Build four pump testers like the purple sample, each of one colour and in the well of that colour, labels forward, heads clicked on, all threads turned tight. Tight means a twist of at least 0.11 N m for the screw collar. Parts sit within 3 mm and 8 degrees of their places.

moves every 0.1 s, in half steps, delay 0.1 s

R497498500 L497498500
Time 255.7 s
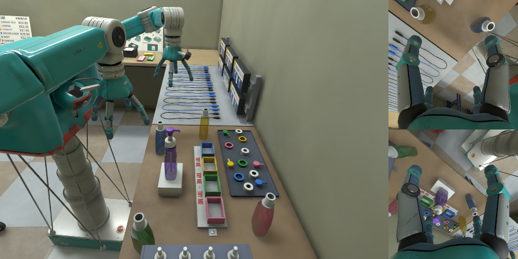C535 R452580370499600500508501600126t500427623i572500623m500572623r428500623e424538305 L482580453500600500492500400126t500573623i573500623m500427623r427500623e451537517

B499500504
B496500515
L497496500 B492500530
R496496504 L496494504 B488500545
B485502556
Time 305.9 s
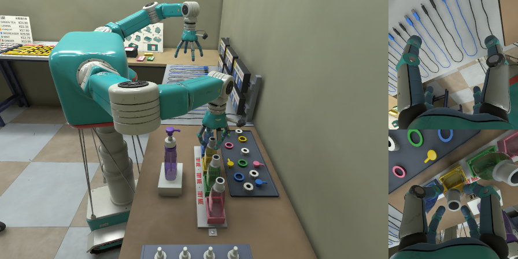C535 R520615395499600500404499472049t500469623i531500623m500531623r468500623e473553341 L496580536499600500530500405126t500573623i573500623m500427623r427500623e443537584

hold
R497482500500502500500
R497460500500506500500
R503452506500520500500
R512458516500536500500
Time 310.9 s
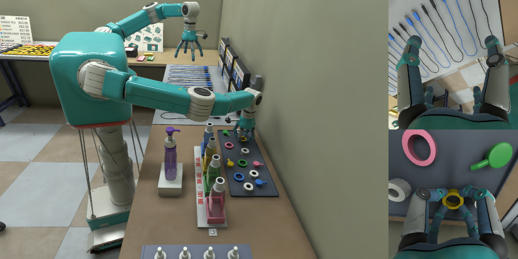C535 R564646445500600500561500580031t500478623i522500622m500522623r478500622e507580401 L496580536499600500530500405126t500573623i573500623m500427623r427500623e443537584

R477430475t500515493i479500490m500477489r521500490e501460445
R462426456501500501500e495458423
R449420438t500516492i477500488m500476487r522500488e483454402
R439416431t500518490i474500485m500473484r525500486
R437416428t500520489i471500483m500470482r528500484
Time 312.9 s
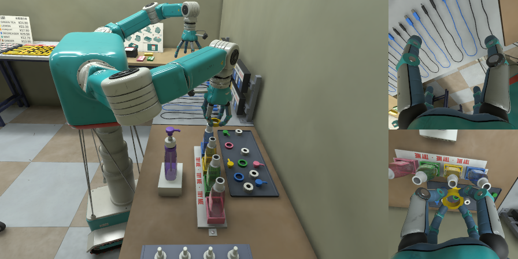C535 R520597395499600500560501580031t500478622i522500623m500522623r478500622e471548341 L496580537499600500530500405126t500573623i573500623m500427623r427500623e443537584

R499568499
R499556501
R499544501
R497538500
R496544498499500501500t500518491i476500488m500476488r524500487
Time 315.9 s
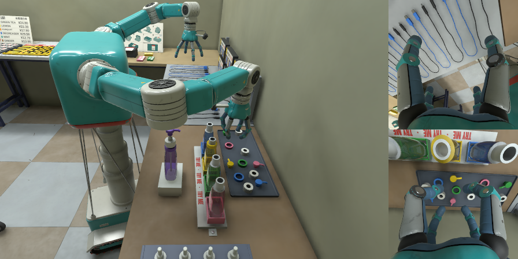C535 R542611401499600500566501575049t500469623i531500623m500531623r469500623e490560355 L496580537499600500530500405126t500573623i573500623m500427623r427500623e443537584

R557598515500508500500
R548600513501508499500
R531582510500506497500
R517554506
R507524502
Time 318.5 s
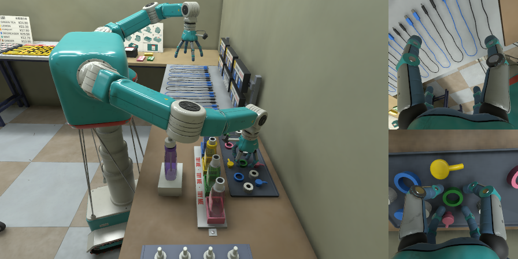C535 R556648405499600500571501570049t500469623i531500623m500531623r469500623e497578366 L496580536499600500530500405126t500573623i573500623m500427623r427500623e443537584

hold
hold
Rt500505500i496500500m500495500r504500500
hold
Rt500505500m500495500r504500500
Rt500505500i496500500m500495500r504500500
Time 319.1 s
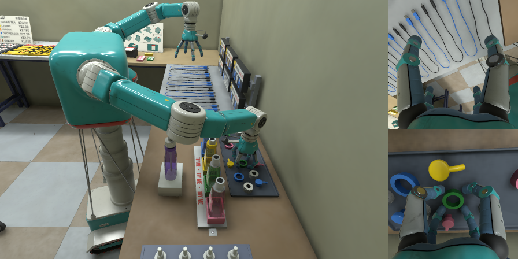C535 R556649405499600500571501570041t500473623i528500623m500528623r472500623e498578366 L496580537499600500530500405126t500573623i573500623m500427623r427500623e443537584

Rt500505500i496500500m500495500r504500500
Rt500505500m500495500r504500500
Rt500499500i496500501m500499500r504500501
Ri496500500r504500500
Rt500503499i499500500m500497499r501500500
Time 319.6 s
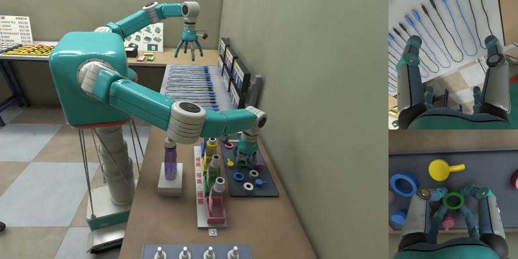C535 R556649405499600500571501570036t500476624i525500623m500525624r476500624e498578366 L496580536499600500530500405126t500573623i573500623m500427623r427500623e443537584

Rt500512496i488500495m500484494r513500494
Rt500520491i476500487m500473486r524500487
Rt500523488i469500482m500467480r531500481
R497482500i471500482
R499454501t500522488i471500483r529500483
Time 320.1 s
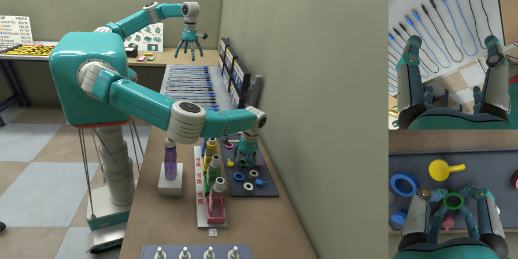C535 R556649405499600500571501570031t500479623i522500622m500523623r478500622e497577366 L496580536499600500530500405126t500573623i573500623m500427623r427500623e443537584

R493422495
R484402485
R472394472
R459396461
R450400451e452438444
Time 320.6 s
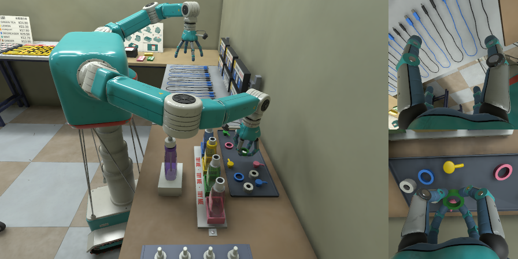C535 R551626401499600500571500570031t500479623i522500622m500523623r478500622e492565357 L496580536499600500530500405126t500573623i573500623m500427623r427500623e443537584

R440408441
R434418433
R428428430
R427432429
R427434429
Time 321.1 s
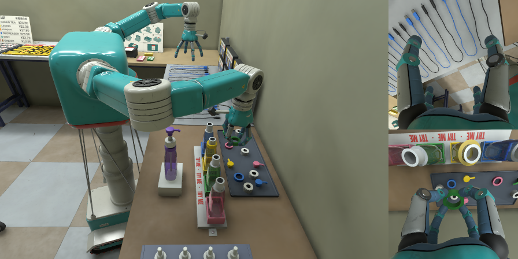C535 R534604384499600500571501570031t500479623i522500622m500523623r478500622e472550341 L496580536499600500530501405126t500573623i573500623m500427623r427500623e443537584

R436444439
R454462455
R473476473
R489488488500500500500
R497496497
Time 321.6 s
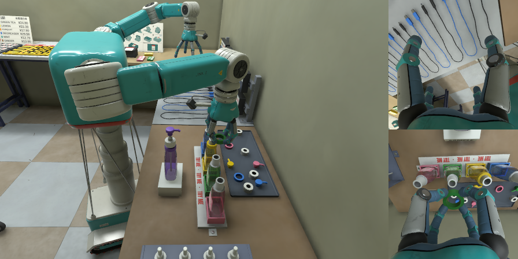C535 R521593371499600500571501570031t500479623i522500622m500523623r478500622e458542336 L496580536499600500530500405126t500573623i573500623m500427623r427500623e443537584

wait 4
R500498500
Ri472501484r529501484
R499498499
R499498499
hold
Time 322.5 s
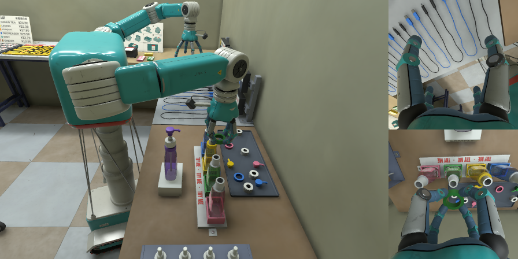C535 R521593371499600500571501570031t500479623i522500622m500523623r478500622e459543336 L496580536499600500530500405126t500573623i573500623m500427623r427500623e443537584

R499502499t500522487i472501484r529501483
R499526499
R497552500
R497566500i472501484r529501484
R499566499i472501484r529501484
R499556499i472501484r529501484
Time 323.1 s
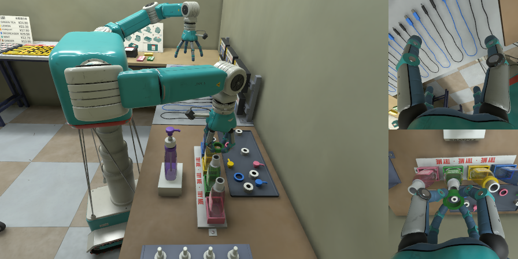C535 R521605371499600500571501570031t500479622i522500622m500523623r478500622e459544336 L496580536499600500530500405126t500573623i573500623m500427623r427500623e443537584

R497544500i472501484r529501483
R499536501i472501484r529501483
R499532501i472502484r529502483
R499518499i472502484r529502483
R499504499i472502484r529502483
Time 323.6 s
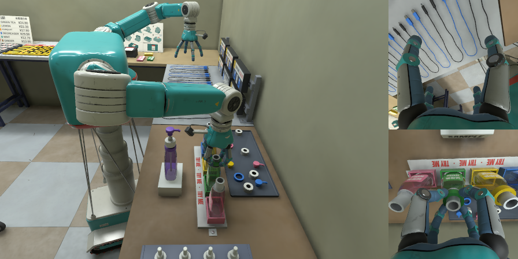C535 R521617371499600500571501570031t500479622i522500622m500523623r478500622e461546336 L496580536499600500530500405126t500573623i573500623m500427623r427500623e443537584

Ri472502484r528502483
Ri472502484r528502483
Rt500517491i478501489m500475486r522501488
Rt500506498i492501497m500491497r508501497
Rt500499500i501500500m500501500r499500500
Rt500498500i502500500m500502500r498500500
Rt500497500i503500500m500503500r497500500
Rt500496500i503500500m500503500r497500500
Rt500493500i507500500m500507500r493500500
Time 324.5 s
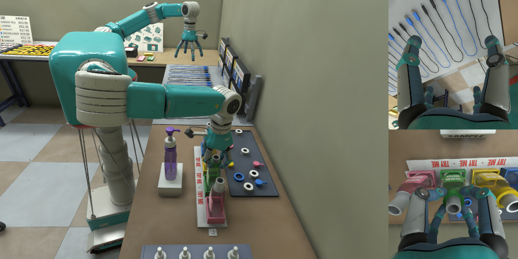C535 R521617371499600500571501570037t500475623i525500622m500526623r475500623e461546336 L496580536499600500530500405126t500573623i573500623m500427623r427500623e443537584

Ri505500500m500505500
hold
Ri502500501
R500492500
R500470500500504500500t500499500
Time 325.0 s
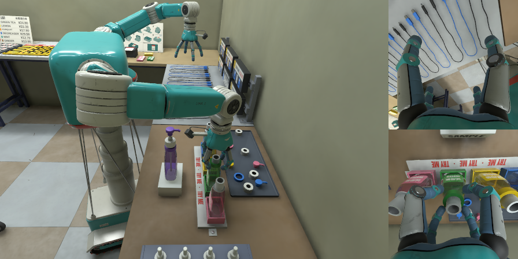C535 R521617371499600500571501570049t500469623i531500623m500531623r469500623e461546336 L496580536499600500530500405126t500573623i573500623m500427623r427500623e443537584

R500448500500508500500
R507444505500518500500
R519456512500528500500
R550476528500540500500
R575494540500550500500
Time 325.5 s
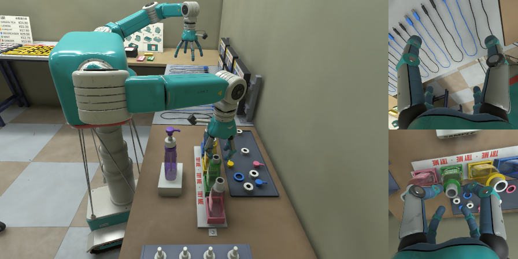C535 R525606373499600500582501557050t500468623i532500623m500531623r468500623e465548338 L496580536499600500530500405126t500573623i573500623m500427623r427500623e443537584

R576514542500550500500e576534539
R563534537500548500500
R555558531499552499500
R550584528499560499500
R539600522500564497500
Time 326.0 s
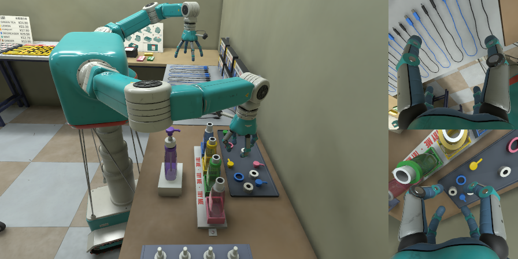C535 R544616383499600500599501511050t500468623i532500623m500531623r468500623e483558348 L496580536499600500530500405126t500573623i573500623m500427623r427500623e443537584

R525602512500560497500
R510580505501546499500
R501554501501532499500
R499526499499518499500
hold
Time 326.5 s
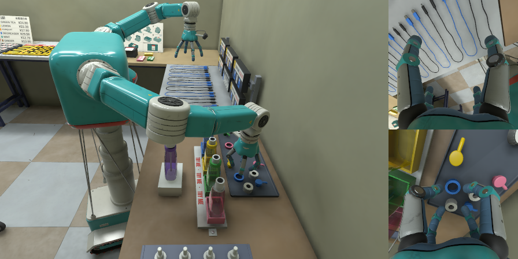C535 R549638386499600500595501467050t500468623i532500623m500531623r468500623e487568352 L496580536499600500530500405126t500573623i573500623m500427623r427500623e443537584

hold
R497496500
hold
hold
R497514500
R497530500
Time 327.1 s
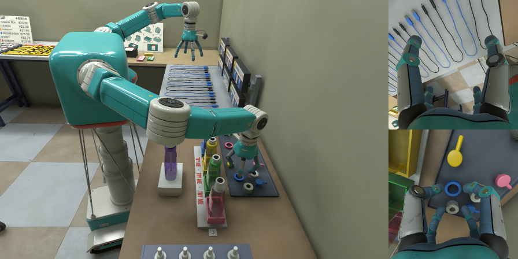C535 R549638386499600500594500466050t500468623i532500623m500531623r468500623e488568352 L496580537499600500530500405126t500573623i573500623m500427623r427500623e443537584

R499536501
R500532500
R499528499
R497524500
R497512500
